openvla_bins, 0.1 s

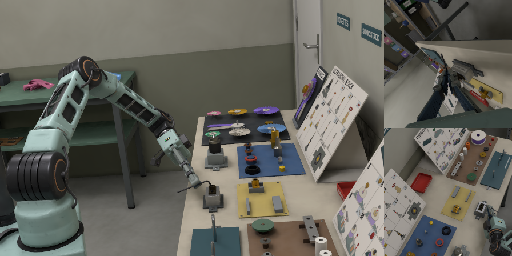R 8 153 1401, 41 61 -68, 40 55 73, 3. Base. Camera 646, -10 -94 -31

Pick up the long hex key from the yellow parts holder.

129 130 129 128 128 128 0 128 128 128
